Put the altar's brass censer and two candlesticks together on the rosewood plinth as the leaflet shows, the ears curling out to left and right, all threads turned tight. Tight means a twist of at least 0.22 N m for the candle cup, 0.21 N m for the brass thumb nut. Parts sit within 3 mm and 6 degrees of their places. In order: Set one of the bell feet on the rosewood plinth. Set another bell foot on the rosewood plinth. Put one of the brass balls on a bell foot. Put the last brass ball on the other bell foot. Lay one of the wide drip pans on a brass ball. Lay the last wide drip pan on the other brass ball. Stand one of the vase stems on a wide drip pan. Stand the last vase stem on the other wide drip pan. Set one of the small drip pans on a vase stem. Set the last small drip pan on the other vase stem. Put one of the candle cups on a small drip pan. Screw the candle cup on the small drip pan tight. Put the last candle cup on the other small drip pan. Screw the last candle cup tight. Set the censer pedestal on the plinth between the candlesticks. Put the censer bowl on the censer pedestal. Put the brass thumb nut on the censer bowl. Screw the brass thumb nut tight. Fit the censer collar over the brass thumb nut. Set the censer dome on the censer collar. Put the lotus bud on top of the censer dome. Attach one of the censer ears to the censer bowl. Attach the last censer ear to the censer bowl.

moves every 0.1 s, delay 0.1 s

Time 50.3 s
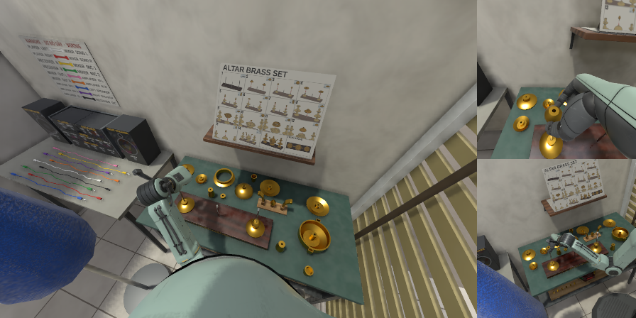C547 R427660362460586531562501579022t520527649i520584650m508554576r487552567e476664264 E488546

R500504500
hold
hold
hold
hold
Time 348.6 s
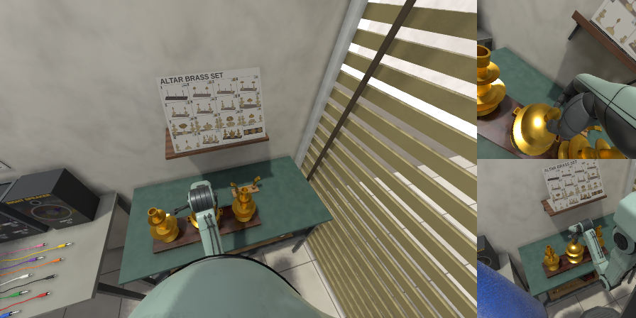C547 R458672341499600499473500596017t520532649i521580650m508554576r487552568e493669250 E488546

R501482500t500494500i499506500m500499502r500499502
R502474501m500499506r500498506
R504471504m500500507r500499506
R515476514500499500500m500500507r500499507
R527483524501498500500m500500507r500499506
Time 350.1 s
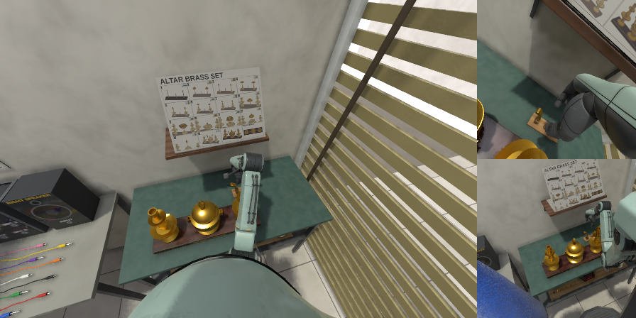C547 R499672379498600501471499596025t520525649i520587650m508552589r487548580e502662279 E488546

R533529530
R533530529502501499500
R533531528
R532533525
R527531521
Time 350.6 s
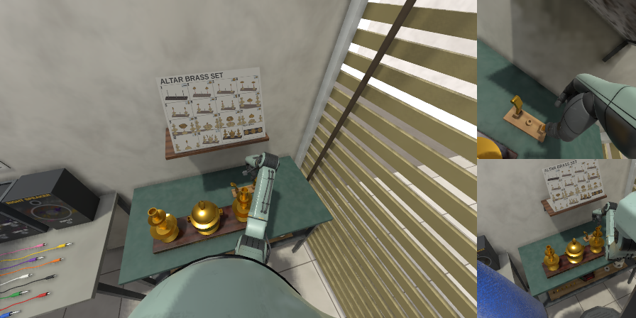C547 R518689396498600502471498596025t520525649i520587650m508552589r487548580e510657287 E488546

R522528516
R513521509
R505514504
hold
R499501500
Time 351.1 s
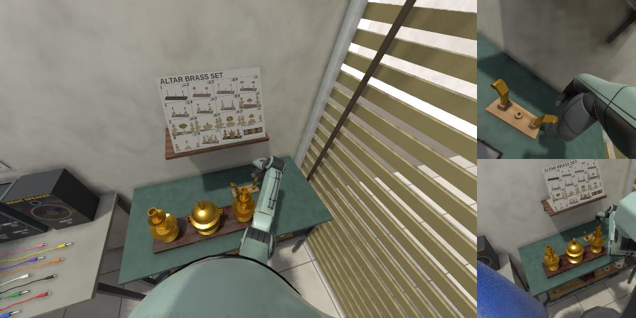C547 R527700402498600503472497596025t520525649i520587650m508552589r487548580e514653291 E488546

hold
hold
hold
R500507500501500500500t500503500i500496500
R500513501t499505500i500495500
R500516501i500495500
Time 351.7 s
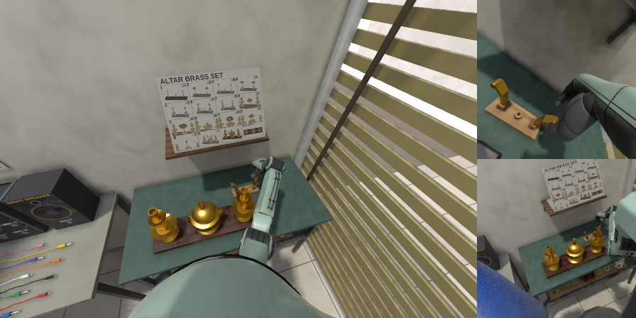C547 R527701402499600504472496596024t520526649i520586650m508552589r487548580e514654291 E488546

R499514501t500504500i501495500
R499513500t500504500i500495500
R500510499i500495500
R500506499t500504500i500495500
R500504500t500504500i501495500
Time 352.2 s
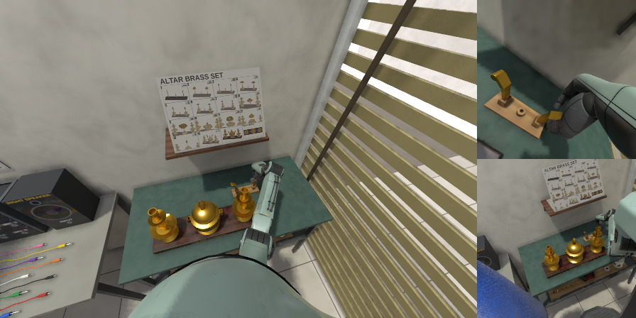C547 R526709402499600504472496596013t519533649i520578650m508552589r487548580e514654291 E488546

Rt500504500i501495500
Rt500504500i501495500
Rt500502499i500497499
Rt501508498i501492497m500500498r500500497
Rt501514496i502487495m500500496r500500496
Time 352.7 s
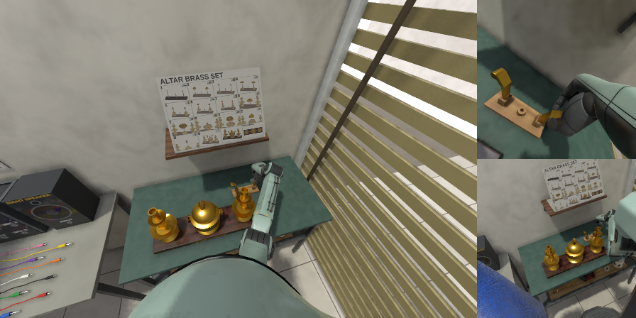C547 R526710402499600504472496596008t519536649i521574651m508552589r487548580e514654291 E488546

Rt501515496i502486496
Rt501515496i502486496m500500496r500500496
Rm500500496
R500498500m500500496r500500497
R500492500m500500496r500501497
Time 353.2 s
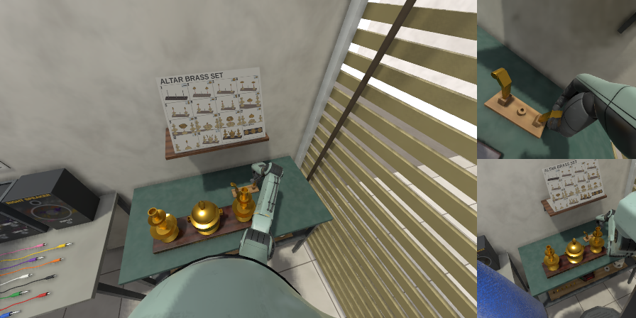C547 R526710402499600504472496596007t519537648i521572650m508553584r487549575e514654291 E488546

R500483500
R500475500m500500496r500501497
R499471499
R492468497t502515496m500501497r500501497
R484466494500500500500
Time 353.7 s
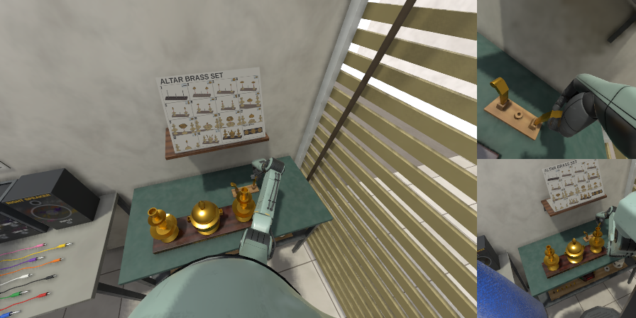C547 R526702402499600504472496596007t519537648i521572650m508553578r487550570e514654291 E488546

R475466488
R468467482500501500500m500501499r500501499
R465469477499502500500
R465472473499502500500
R467475470499502500500
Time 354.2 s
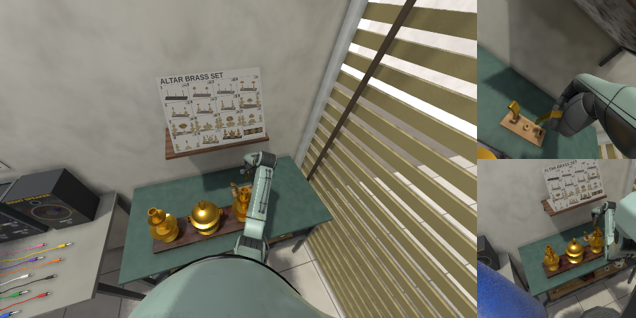C547 R512682394499600505474495596007t519537648i521572650m508554576r487551567e508658286 E488546

R468478467499502501500
R469481464499502501500
R469484461
R471489458499501500500
R473494457
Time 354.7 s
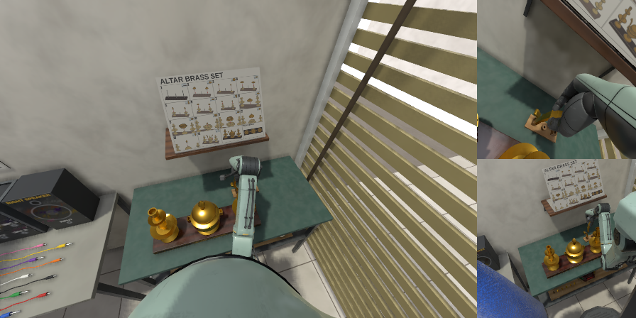C547 R495670375499600505477495597007t519537648i521572650m508555576r487551567e500664274 E488546

R475500456
R478505456498499501500
R483510462498498501500
R488513470499498500500
R492512481499498500500
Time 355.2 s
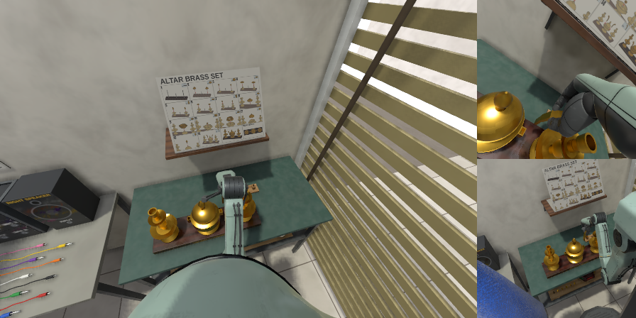C547 R483671352499600505477495597007t519537648i521572650m508555576r487551567e497669254 E488546

R496509491
R499505497
hold
hold
hold
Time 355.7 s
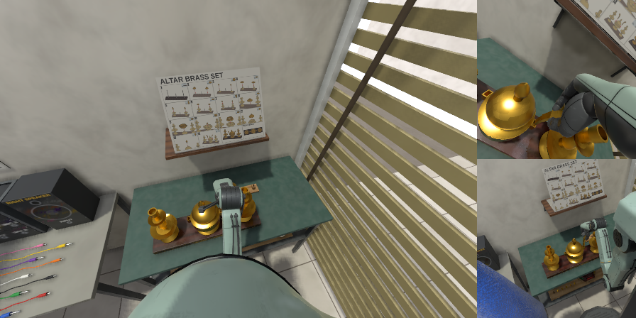C547 R480675347499600504475496597007t519537648i521572650m508555576r487551567e496670247 E488546

hold
R500501500500500501500
R500502500
R500504499501501501500t503515496
R500504499
R501504499501501501500
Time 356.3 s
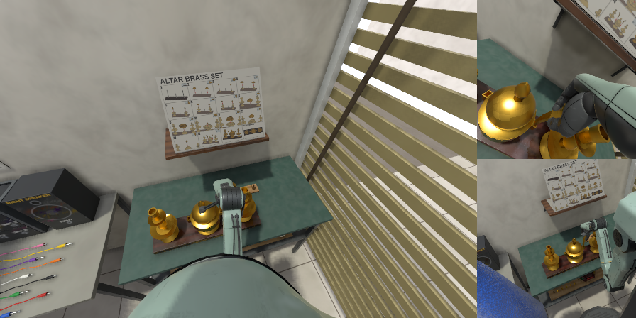C547 R480676347498600504476495597007t519537648i521572650m508555576r487551567e497670246 E488546

R501505500
R500505500
R500505500
R500505500
R500504500
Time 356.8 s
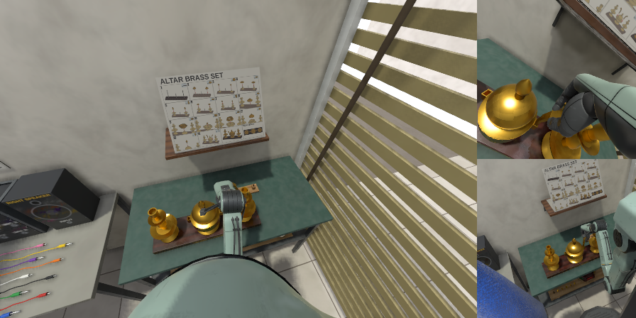C547 R480679347497600505477494597007t520537649i521572650m508555576r487551567e497670243 E488546

R500504500
R500505500
R500505500
R500504500
R500505500
